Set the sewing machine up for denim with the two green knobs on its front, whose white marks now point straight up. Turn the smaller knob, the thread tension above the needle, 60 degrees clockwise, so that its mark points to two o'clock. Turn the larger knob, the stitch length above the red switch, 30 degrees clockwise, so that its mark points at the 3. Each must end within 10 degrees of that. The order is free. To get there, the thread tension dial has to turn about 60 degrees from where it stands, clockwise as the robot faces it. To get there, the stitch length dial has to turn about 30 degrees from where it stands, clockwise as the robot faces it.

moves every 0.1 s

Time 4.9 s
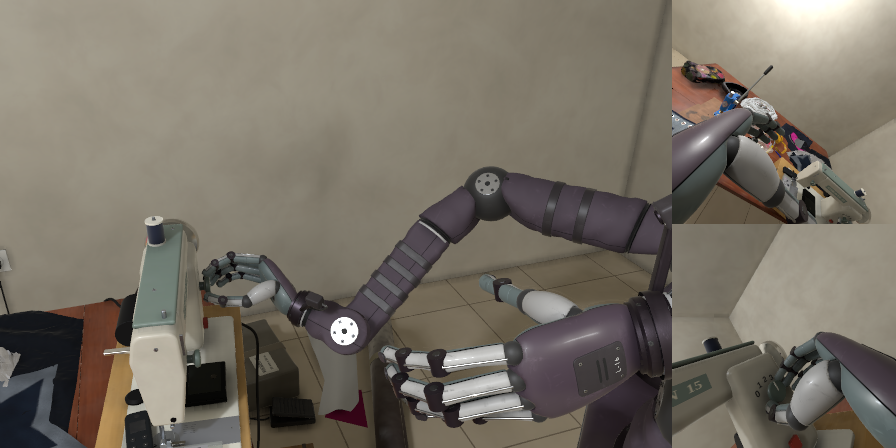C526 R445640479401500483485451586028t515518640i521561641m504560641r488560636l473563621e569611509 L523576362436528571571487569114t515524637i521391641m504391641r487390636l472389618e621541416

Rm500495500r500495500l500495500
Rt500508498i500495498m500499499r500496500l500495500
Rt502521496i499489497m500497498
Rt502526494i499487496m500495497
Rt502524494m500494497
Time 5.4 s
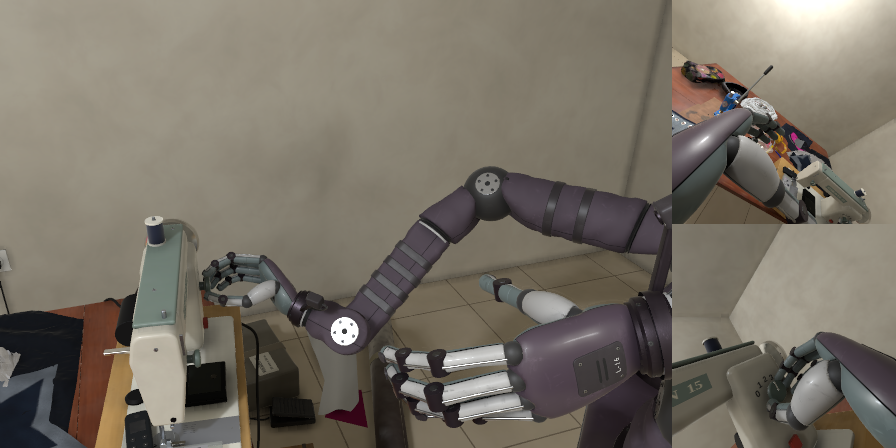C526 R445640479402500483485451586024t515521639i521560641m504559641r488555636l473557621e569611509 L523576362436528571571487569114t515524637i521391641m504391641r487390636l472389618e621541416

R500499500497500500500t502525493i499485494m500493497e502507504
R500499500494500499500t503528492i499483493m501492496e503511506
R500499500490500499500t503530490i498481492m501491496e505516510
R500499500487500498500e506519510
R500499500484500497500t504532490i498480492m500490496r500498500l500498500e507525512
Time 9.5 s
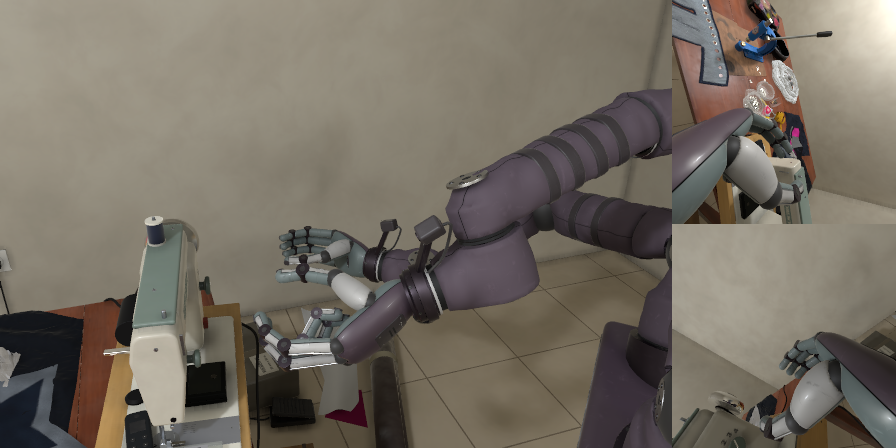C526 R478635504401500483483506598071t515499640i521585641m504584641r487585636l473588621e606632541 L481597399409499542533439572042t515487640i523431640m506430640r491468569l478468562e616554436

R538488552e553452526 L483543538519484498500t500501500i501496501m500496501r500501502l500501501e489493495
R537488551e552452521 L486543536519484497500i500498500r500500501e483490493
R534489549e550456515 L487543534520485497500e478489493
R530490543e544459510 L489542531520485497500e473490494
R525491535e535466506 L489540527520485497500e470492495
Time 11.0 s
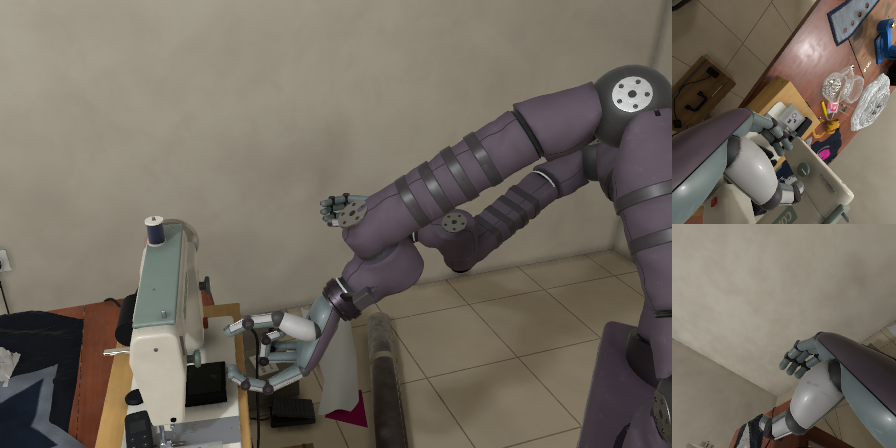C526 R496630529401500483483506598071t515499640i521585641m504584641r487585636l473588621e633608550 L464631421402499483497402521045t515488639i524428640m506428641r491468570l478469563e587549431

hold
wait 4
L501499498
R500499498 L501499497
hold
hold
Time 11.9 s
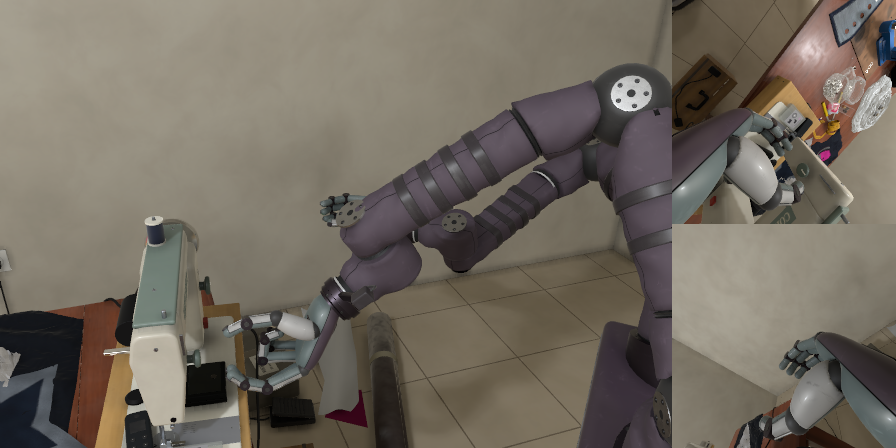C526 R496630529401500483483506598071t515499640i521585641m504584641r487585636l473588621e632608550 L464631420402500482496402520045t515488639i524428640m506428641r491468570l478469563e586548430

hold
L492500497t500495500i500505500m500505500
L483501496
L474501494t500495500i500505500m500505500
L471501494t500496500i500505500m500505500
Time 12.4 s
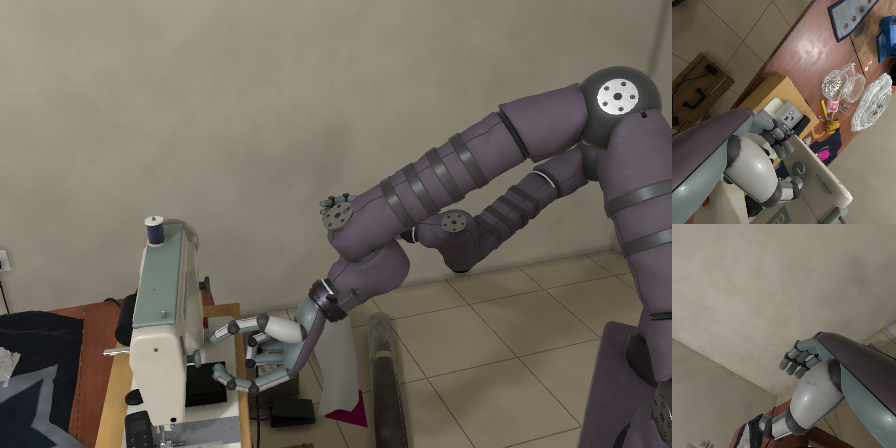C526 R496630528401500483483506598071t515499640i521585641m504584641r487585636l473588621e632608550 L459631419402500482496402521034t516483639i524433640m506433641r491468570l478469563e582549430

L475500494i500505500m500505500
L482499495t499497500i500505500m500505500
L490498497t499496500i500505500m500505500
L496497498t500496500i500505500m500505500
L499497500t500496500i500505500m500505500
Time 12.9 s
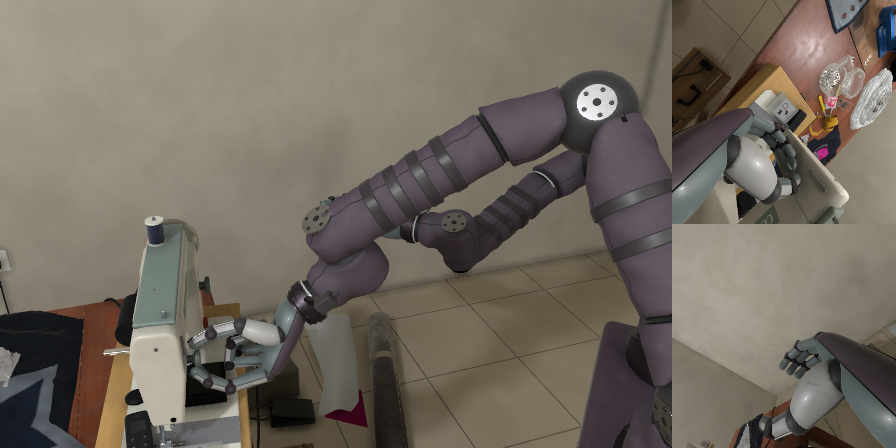C526 R496630528401500483483506598071t515499640i521585641m504584641r487585636l473588621e632608550 L453631418402500482496402520021t515477640i524441641m506441641r491468570l478469563e576550428

L500496500t500496500i500501500m500505500
Lt500496500m500500499
Lt500496500i500500499
Lt500496500
L501499499t500496500
Lt500496500i499501500
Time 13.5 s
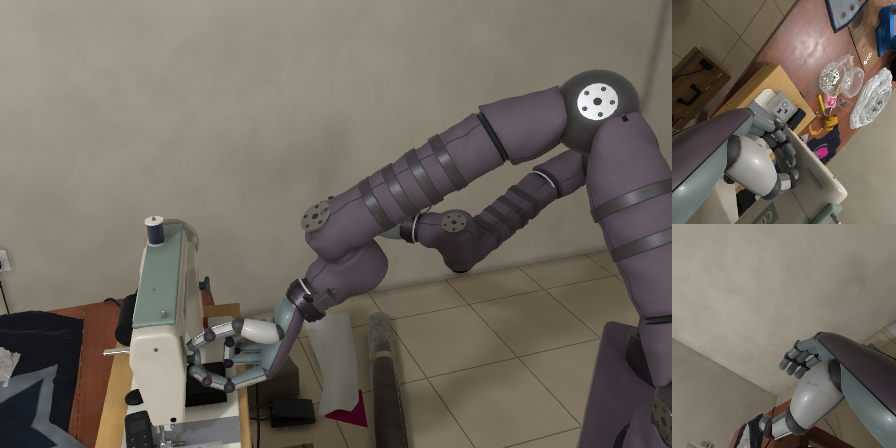C526 R496630528401500483483506598071t515499640i521585641m504584641r487585636l473588621e632608550 L452630418402500482497402520016t515470640i524439641m506440641r491468570l478469563e576549428

Lt500496499i499503499m500503499
Lt501484495i498510497m500509496r500499497l500499498
Lt503474490i497516494m500515493r500500496l500500497
Lt503471488i497517493m499516492r500500496l500500497
Lt503471488r500500496l500499497
L504500499498500500500i497516494m499514493r500499496l500499497
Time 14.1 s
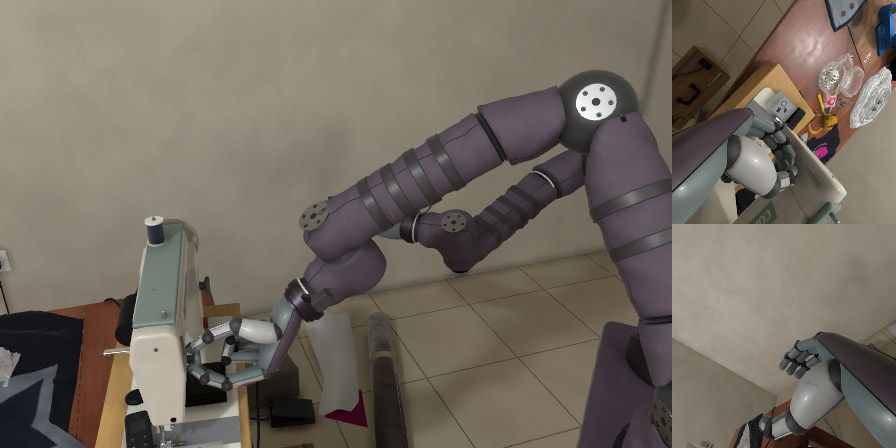C526 R495630528401500483483506598071t515499640i521585641m504584641r487585636l473588621e632608550 L452630418402500482497402520008t515466638i524442640m505445639r491467564l478468559e575550428

L504499500495500499500l500499497
L504499500490500498500m500512494r500499497l500499497
L503499500486500497500
L503500500483500497500t502473489r500499497l500499497
L503500500481500497500
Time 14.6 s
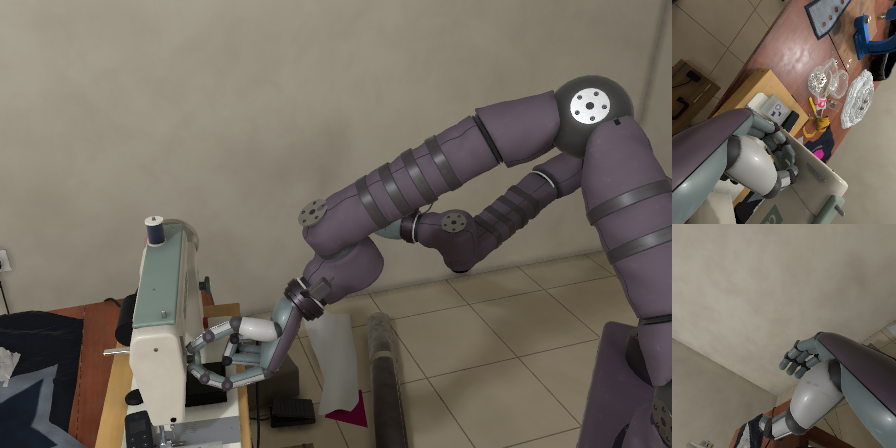C526 R495630528401500483483506598071t515499640i521585641m504584641r487585636l473588621e632608550 L452630419402500482494407535008t517466639i523442640m505446640r491466560l478466554e575552430

L503500500480500497500t500473489r500499498l500499498
L503500500479500496500
L503500500478500496500i498516494r499498499l499499499
L503500500478500496500
L504500500478500496500t497473489m501508495r500499499
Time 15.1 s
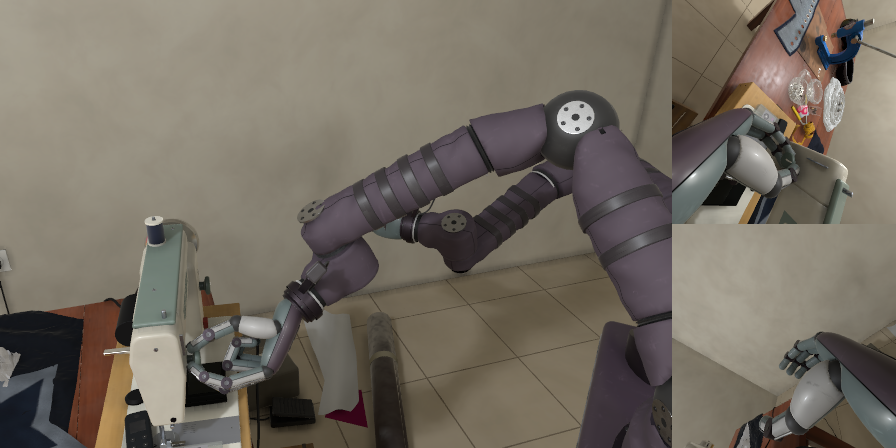C526 R495630528401500483483506598071t515499640i521585641m504584641r487585636l473588621e632608550 L451631419402500482489421560006t520466639i523441640m505448639r490463558l477465552e575558437

L504500500478500496500
L504500499479500497500t495474489l500499500
L504500499480500497500
L504500498485500498500t494474489m500509494
L504499498490500499500
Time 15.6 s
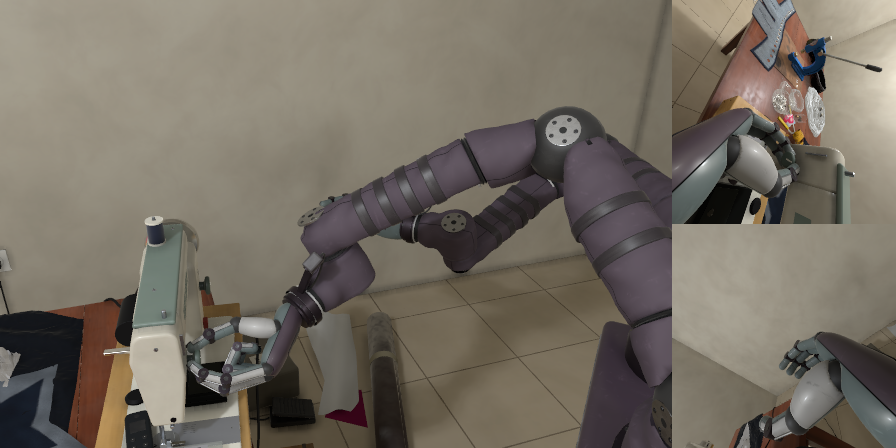C526 R495630528401500483483506598071t515499640i521585641m504584641r487585636l473588621e632608550 L451631419402500483486439578006t520466639i523441640m506447640r491464557l477464552e575565443

hold
Lt493474489
hold
hold
Lt492474489
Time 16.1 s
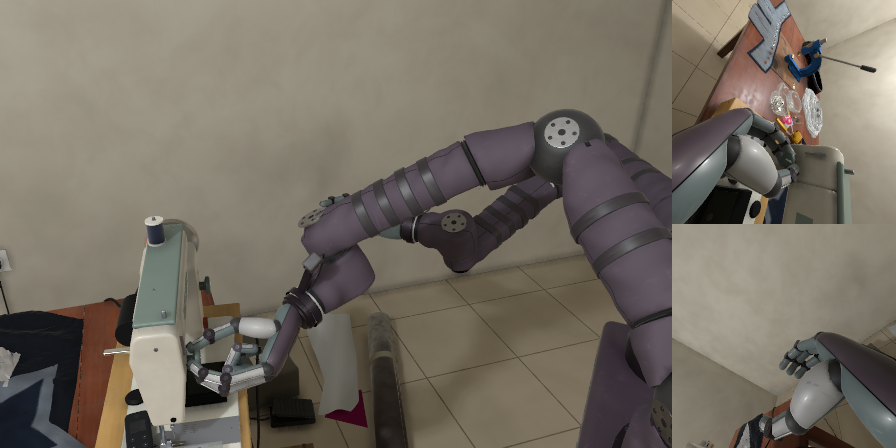C526 R495630528401500483483506598071t515499640i521585641m504584641r487585636l473588621e632608550 L451631419402500483486440579006t519466639i523442640m506447640r491464557l477464552e575566444

L504499499497499499500
L504499499493499499500
L504500499489500498500
L504500499485500498500
L504501499482500497500
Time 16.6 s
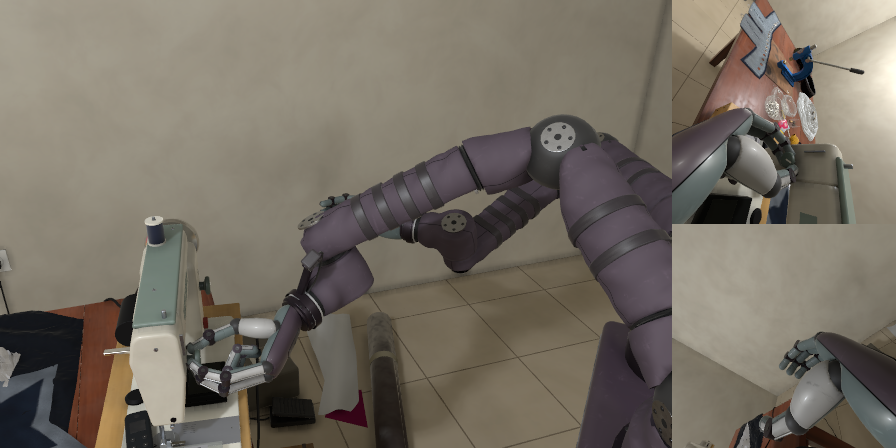C526 R495630528401500483483506598071t515499640i521585641m504584641r487585636l473588621e632608550 L451631419402500482485448584006t517466639i523442640m506447640r491464557l477464552e574568445

L504501499480500497500
L504501499479500496500t493474489i498515495
L504501499478500496500
L504501499477500496500
L504501499477500497500
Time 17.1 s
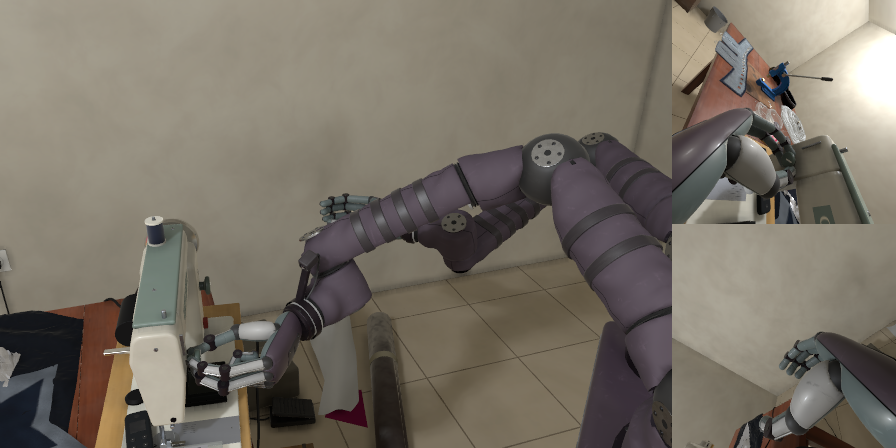C526 R495630528401500483483506598071t515499640i521585641m504584641r487585636l473588621e632608550 L451632419402500482483477596005t513465638i524442640m506448640r491464557l477464552e574576450

L504500499477500497500e498520509
L504500499478500496500e496517507
L504500499478500496500e495513504
L504500498480500497500e494511503
L504500499484500498500e494507501
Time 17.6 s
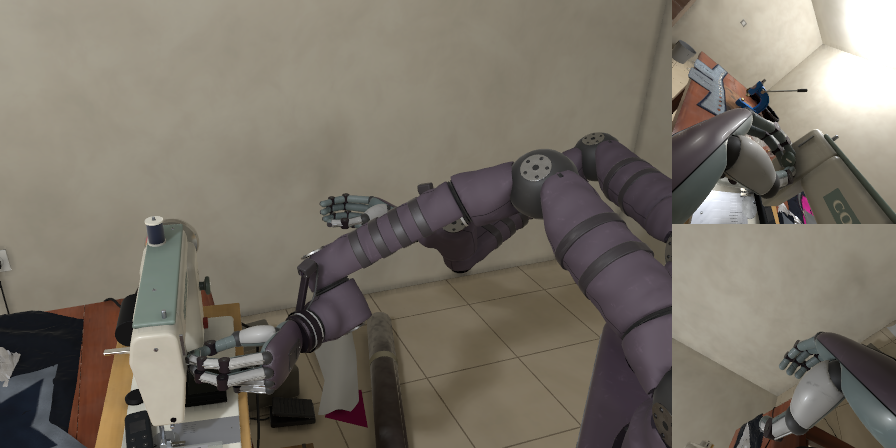C526 R495630528401500483483506598071t515499640i521585641m504584641r487585636l473588621e632608550 L451632419402500482482506598005t513465638i524442640m506447640r491464557l477464552e573583453

hold
L504499499495500499500
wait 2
Lt498481493i498511496m500506496
Lt499493498i499504499m500502499
Lt500501500i500499500m500499500
Lt500503500i500497500m500497500
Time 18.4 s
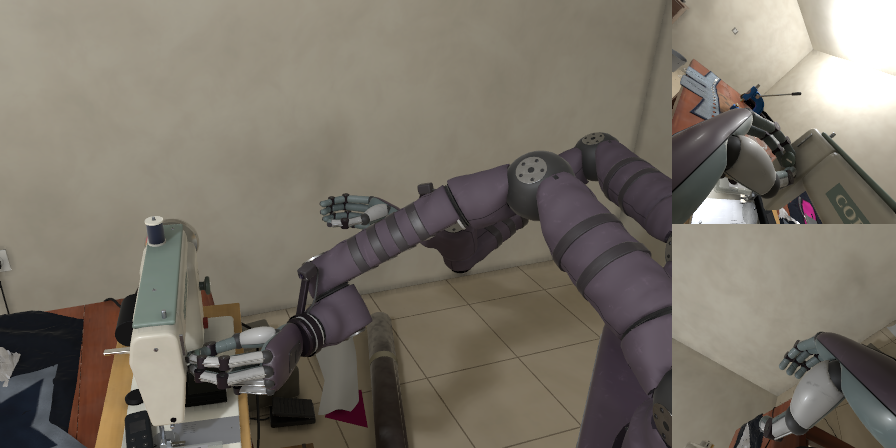C526 R496630528401500483483506598071t515499640i521585641m504584641r487585636l473588621e632608550 L451632419402500483483511598008t513466639i524441640m506447640r491464557l477464552e571583453

Lt500505500i500495500m500495500
Lt501520500i501484500m500485499r500502505l501502504
Lt502535500i501472499m500474499r500502506l501504507
Lt501528500i499476499m500467497r500502506l501503507
Lt501514500i498491500m500483500r500501507l500502505
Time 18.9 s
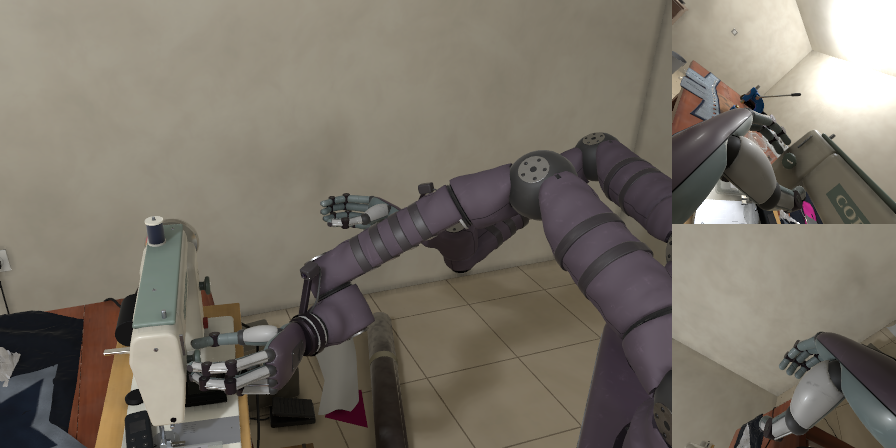C526 R496630529401500483483506598071t515499640i521585641m504584641r487585636l473588621e632608550 L452632419402500483483512598068t515499639i525413640m506418639r491466563l478468559e572583453

Lt500502500i499502500m500497501r500502506l500501503
Lr500502505l500500502
Li500502500m500503501r500501502
Ll500500501
hold
L501499499
hold
L502499499
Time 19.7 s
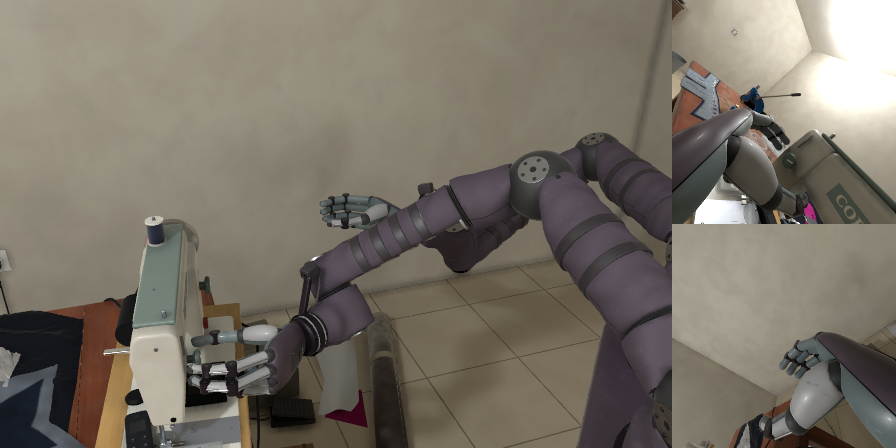C526 R496630528401500483483506598071t515499640i521585641m504584641r487585636l473588621e632608550 L452632419402500482483512598071t515501640i524415640m506415641r491468570l478468562e572583453

L506500499
L511499500
L520499502
L530497504
L542495507
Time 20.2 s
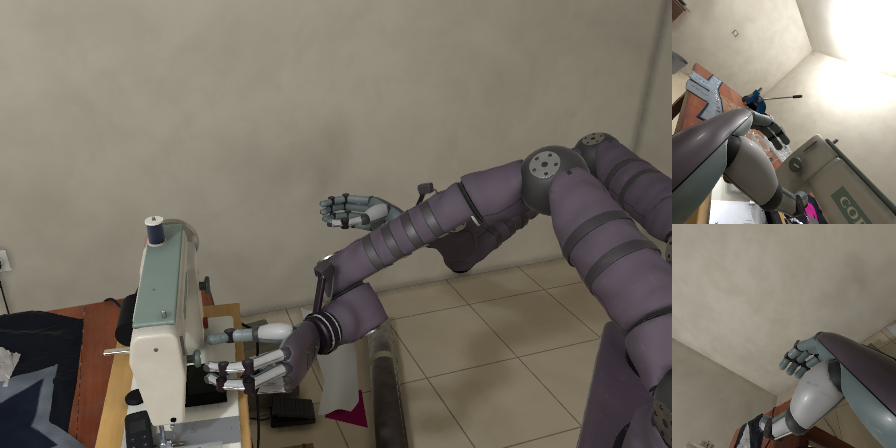C526 R496630528401500483483506598071t515499640i521585641m504584641r487585636l473588621e632608550 L459632421402500483483512598071t515501640i524415640m506415641r491468570l478468562e576582453

L552491508
L556487509
L556484509
L547484508
L537485506
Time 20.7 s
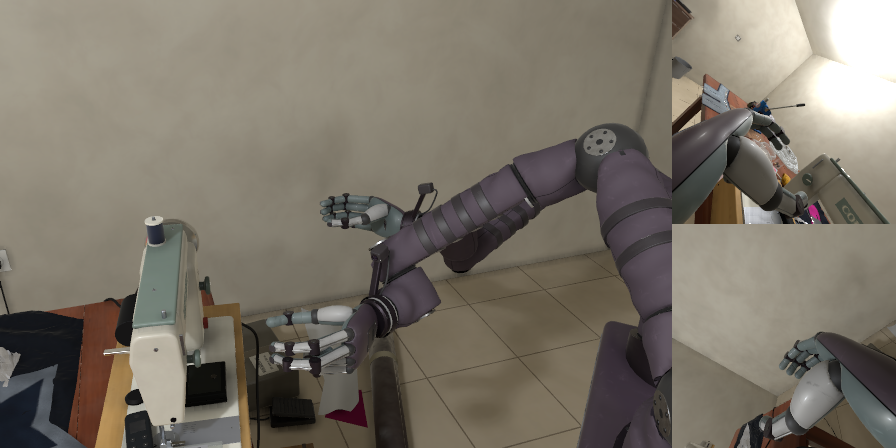C526 R496630528401499483483506598071t515499640i521585641m504584641r487585636l473588621e632608550 L480627425401500483483512598071t515501640i524415640m506415641r491468570l478468562e594573453

L522489503
L511494500
hold
hold
hold
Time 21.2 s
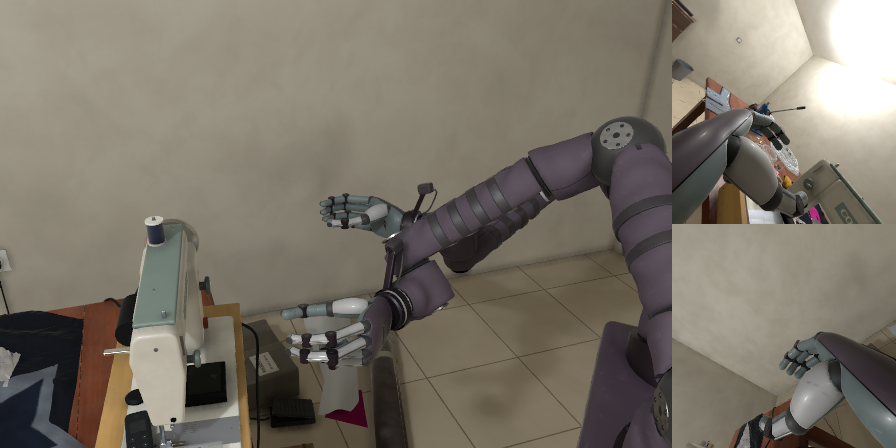C526 R496630528401500483483506598071t515499640i521585641m504584641r487585636l473588621e632608550 L484625425402500483483512598071t515501640i524415640m506415641r491468570l478468562e599571451

hold
hold
hold
hold
hold
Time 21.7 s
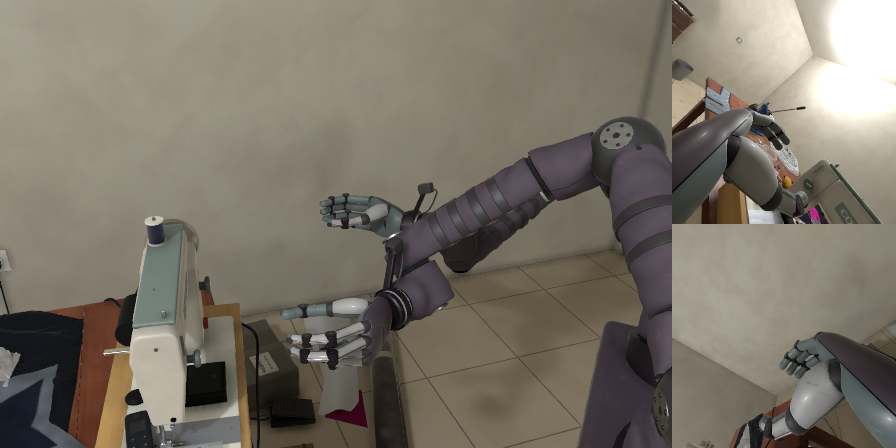C526 R496630528401500483483506598071t515499640i521585641m504584641r487585636l473588621e632608550 L484625425402500482483512598071t515501640i524415640m506415641r491468570l478468562e599571452

done
